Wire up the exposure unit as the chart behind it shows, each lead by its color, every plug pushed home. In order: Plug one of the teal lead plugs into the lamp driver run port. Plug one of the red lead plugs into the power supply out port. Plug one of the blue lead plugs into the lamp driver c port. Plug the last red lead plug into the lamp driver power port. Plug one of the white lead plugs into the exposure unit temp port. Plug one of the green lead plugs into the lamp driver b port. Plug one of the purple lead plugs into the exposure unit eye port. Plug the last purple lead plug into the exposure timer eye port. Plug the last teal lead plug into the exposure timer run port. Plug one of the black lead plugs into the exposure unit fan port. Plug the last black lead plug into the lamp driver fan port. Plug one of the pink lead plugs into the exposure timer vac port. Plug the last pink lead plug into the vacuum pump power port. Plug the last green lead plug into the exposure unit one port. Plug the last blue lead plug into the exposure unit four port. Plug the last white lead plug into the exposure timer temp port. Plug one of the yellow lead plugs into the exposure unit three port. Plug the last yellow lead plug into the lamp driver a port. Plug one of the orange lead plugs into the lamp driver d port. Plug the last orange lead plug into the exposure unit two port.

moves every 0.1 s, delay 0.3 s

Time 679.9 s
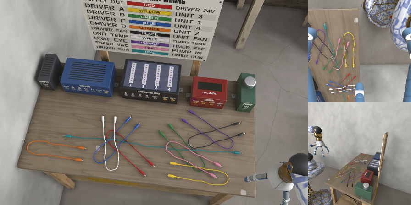C565 R608774296500600501438500421142t500418647i571541647m429541647e611716215

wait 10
R500504500t500506500i495497500m505497500
R500507500t500512500i490494500m510494500
R500505500i490494500m510494500
Rt500509499i491495499m509495499
Rt500506500i491495500m509495500
Rt500505500i490495500m510495500
Rt500506500i490494500m510494500
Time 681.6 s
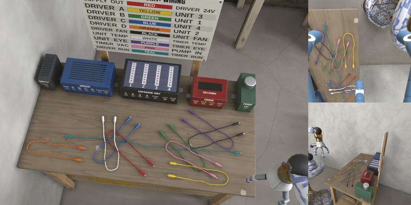C565 R608776296500600500438500421122t500431647i560534647m440534647e611716215

Rt500507500i490494500m510494500
Rt500508500i490494500m510494500
Rt500508500i490494500m510494500 B501502498
Rt500508500i490494496m510494496 B504507493
Rt500508500i490494492m510494492 B508512487
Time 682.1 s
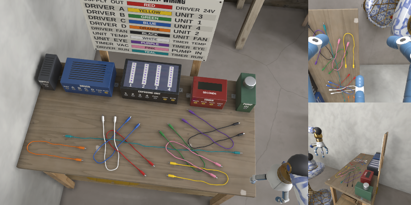C565 R608776296500600501438500421094t500440647i545526647m455526647e611716215

Rt500509500i490494488m510494488 B511518482
Rt500509498i490494489m510494489 B515523476
Rt500512493i490494493m510494493 B518528470
Rt500512489i490495497m510495497 B521533466
Rt500512488i494497499m505497499 B524538461
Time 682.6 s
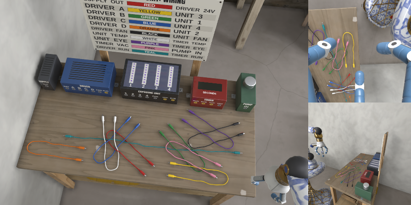C565 R604776293499600501434500425060t500454646i529517636m471517636e602716212

Rt500511492i495497500m505497500 B528542456
Rt500508496 B531545452
Rt500507499 B532548449
Rt500505500 B534552446
Rt500505500 B537554443
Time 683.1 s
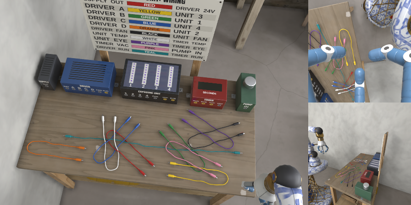C565 R592776287500600501423500436033t500472633i520511633m480511633e578716207

B538556441
B539557439
B540558438
B540559438
B540559438
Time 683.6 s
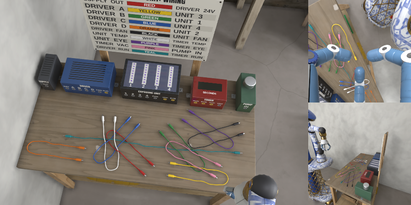C565 R573776280500600501411500455028t500478633i519511633m481511633e542716205

B540558438
B539557439
B538556441
B537554443
B535551446
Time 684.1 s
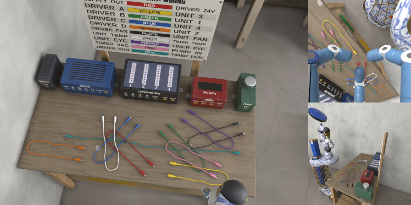C565 R552776278500600501403500477027t500478633i519511633m481511633e504716213

B532548449
B529545453
B527541457
B525537461
B521533466
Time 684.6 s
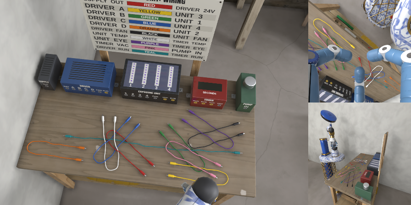C565 R534776280500600501400500498027t500478633i519511633m481511633e474716226

B518528471
B514522477
B511517482
B508512488
B504507494
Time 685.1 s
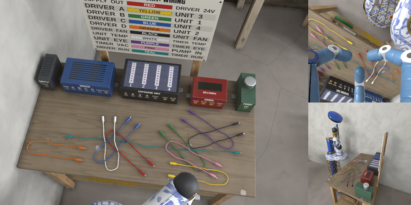C565 R524776283500600501400500509027t500478633i519511633m481511633e457716237

hold
hold
hold
hold
hold
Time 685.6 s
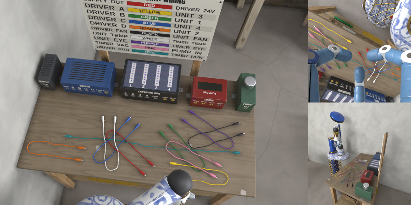C565 R522776284500600501401500512027t500478633i519511633m481511633e454716240

hold
R500501500
R500505500e500505500
R500511500e500512500
R500517500e500518500
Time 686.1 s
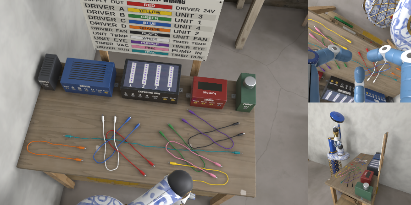C565 R522777285500600501401500512027t500478633i519511633m481511633e454716240

R500521500e500520500
R500525500e500520500
R500523500e500520500
R500521500e500520500
R500519500e500520500
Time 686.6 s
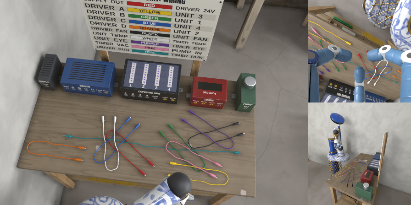C565 R522788284500600501401500512027t500478633i519511633m481511633e454725240

R500519500e500520500
R500520500e500520500
R500519500e500520500
R500519500e500520500
R500520500e500520500
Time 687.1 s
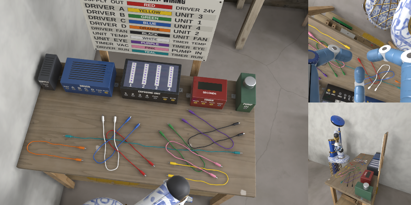C565 R522800284500600501401500512027t500478633i519511633m481511633e454737240

R500520500e500520500
R500519500e500520500
R500519500e500520500
R500520500e500520500
R500519500e500520500
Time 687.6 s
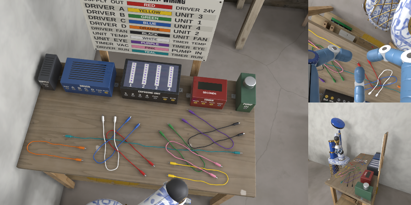C565 R522810284500600501401500512027t500478633i519511633m481511633e454748240

R500518500e500520500
R500516500e500520500
R500511500e500517500
R500505500e500509500
hold
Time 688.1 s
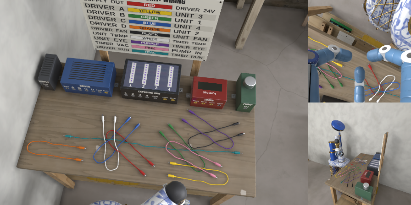C565 R522820284500600501401500512027t500478633i519511633m481511633e454759240

hold
R489503508499502501500
R477505517498505502500
R467506525497508502500
R459507530496510503500
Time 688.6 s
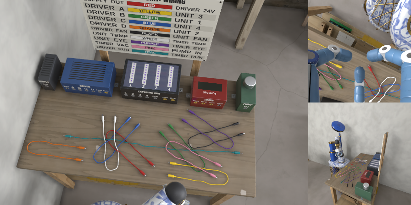C565 R518822287499600500401499515027t500478633i519511633m481511633e454761240

R454508533496512504500
R451510535497513505500
R451510536498513504500
R451511536498513504500
R451512535498513505500
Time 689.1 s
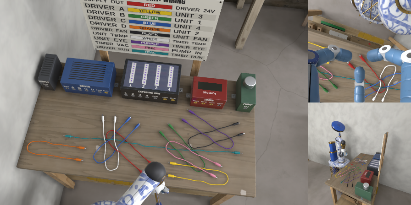C565 R497826302494600494406496533027t500478633i519511633m481511633e453761241

R451513535498513505500
R451513535499514505500
R451514535499514505500
R451514535499513506500
R451513536499513506500
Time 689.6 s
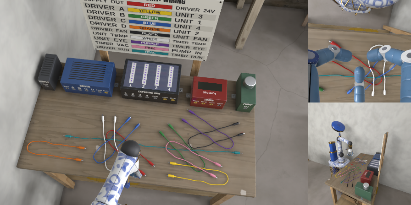C565 R470832322485599492417493556027t500478633i519511633m481511633e455760251

R452513535499513507500
R452514535500514508500
R452514536500514509500
R452515535500513510500
R452516535500513512500
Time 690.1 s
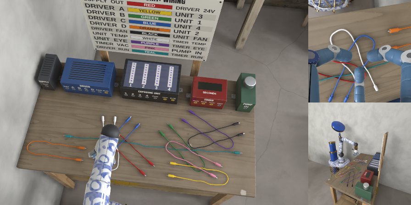C565 R440841343472596494437486577027t500478633i519511633m481511633e456761267

R453516535501514513500
R456518533502514514500
R460521529502512515500
R473523521502509511500
R486523512502505507500
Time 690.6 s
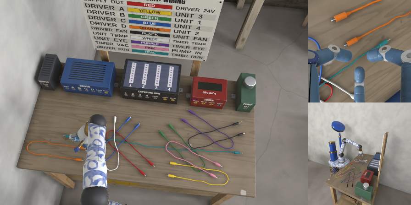C565 R414850362450587502462476589027t500478633i519511633m481511633e455766284

R494515505502503504500
hold
hold
hold
R494503502500499500500
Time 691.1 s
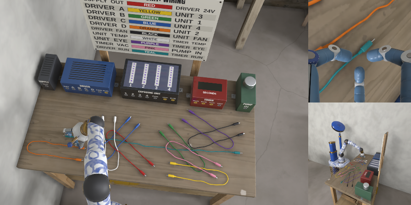C565 R408857367443582507471471591027t500478633i519511633m481511633e455770291

R488507504
R486509505500499500500
R488510504
R492510503
R496510501t500502500i497499500m503499500
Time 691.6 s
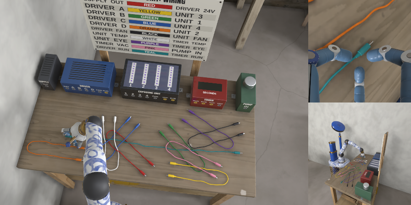C565 R404860369443582506469472591027t500478633i519511633m481511633e454771294

R499506500t500504500i495497500m505497500
R500503500t500504500
Rt500504500i495497500m504497500
R500503501t500504500i495497500m504497500
R500504500t500504500i495497500m504497500
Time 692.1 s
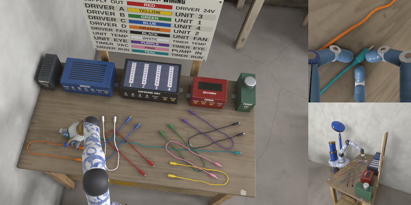C565 R401864369443582506469472591020t500481633i515509633m485509633e453773297

Rt500504500i495497499m504497499
Rt500504500i499500499m504497499
Rt500504500m502498500
R499503500t500504500m500499500
R499502500t500502500i499500500m499500500
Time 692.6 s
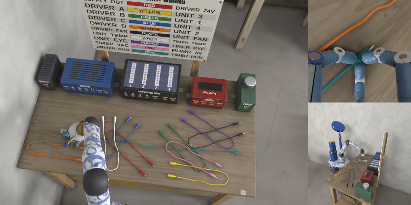C565 R401864369443582507469471591009t500487632i512506633m490506633e454773297

R499500500t500501499i497498498m503497498
R499497500t500502498i495497497m505496497
R499493500
R500490500t500503498i496498498m505496497
R500489500i499499500m504497497
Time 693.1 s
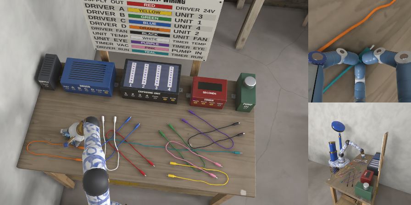C565 R401864369443582507469471591006t500489632i510506631m491506633e453773297

R500487500t500504498i499499500m505496496
R500485500t500504497
R500485500
R500490501i497498499
R500497500
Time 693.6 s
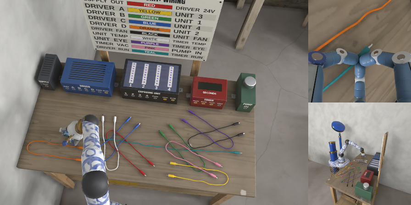C565 R401857369443582507469471591004t500489633i508505630m492506633e453771294

hold
hold
hold
hold
hold
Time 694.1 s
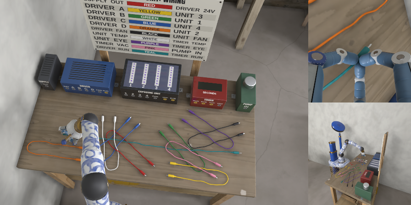C565 R401855369443582507469471591004t500489633i507504630m491505633e453770293

hold
hold
R504492504500505496500t500506497i497499498m508495494
R509484508499511492500
R512478510497517489500m508494494
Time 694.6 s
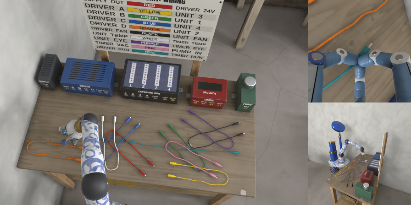C565 R401855369443582507469471591002t500489632i506503630m492506633e453771293

R515477513496523487500i497498498
R519479516495527487500t500507496i496497497m509493493
R523482520495529489500t500508495i494497496m510492492
R527488523496531492500i493496495m511492490
R529495525497532495500t500508494
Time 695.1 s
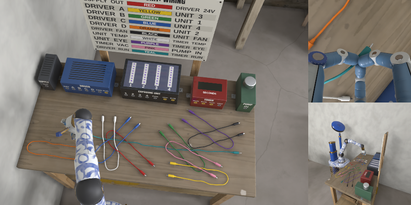C565 R409844376465592517499481598001t500490632i506503630m492506633e449768288

R530501525500532499500m512491490
R530505525503532501500
R530507523507531502500
R528509522512529503500
R526512519516527503500
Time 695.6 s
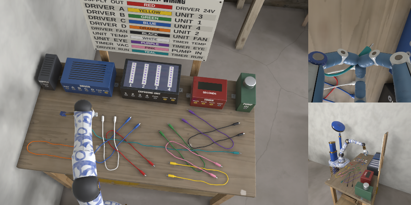C565 R426842389484594529554484582001t500490633i505503630m492506633e446770292

R523514518519526502500
R518514518521524501500
R513514519520520499500
R508512522514513499500
R505510524508506499500
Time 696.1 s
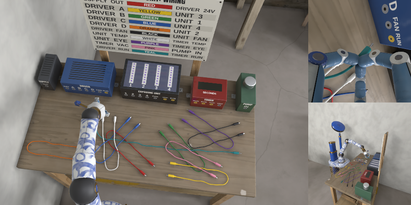C565 R440848402502581559588470538001t500490633i505503630m493506633e442769289

R504507516
hold
Rt500507495i495497497m510492492
Rt500506496i496498498m509493493
hold
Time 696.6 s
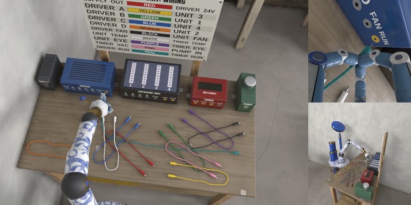C565 R443852411510572569591465522001t500490633i505503630m493506633e435774294

hold
R499499504499501500500
R498498508498501500500
R500501508498500500500
R503503506
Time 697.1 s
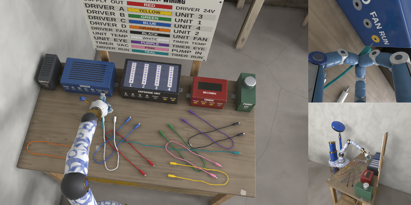C565 R443852411511572568591465522001t500490633i505503630m493506634e435774294

R503502504
R501501503
R501500504
R501499505
Rt500507495i495498497
